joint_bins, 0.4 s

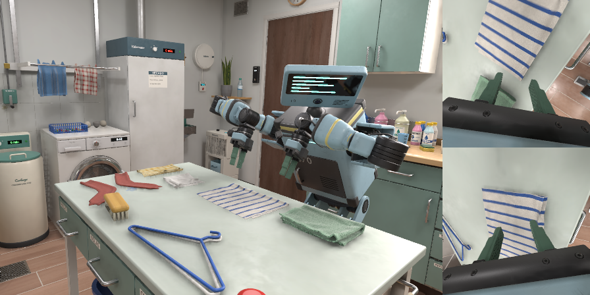R joints 147 36 -102 118 -93 75 -21, 510 -108 973, 40 9 -91, -88 -23 -41, 50. L joints 127 37 -76 128 77 -98 12, 462 115 974, 44 -4 -90, -88 -23 -42, 50. Torso joints 337. Base. Camera 1402 835 1300, -64 -74 -20, -76 65 3

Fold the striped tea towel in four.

122 119 134 92 151 131 79 116 130 120 131 113 140 123 139 116 128 128 128 128
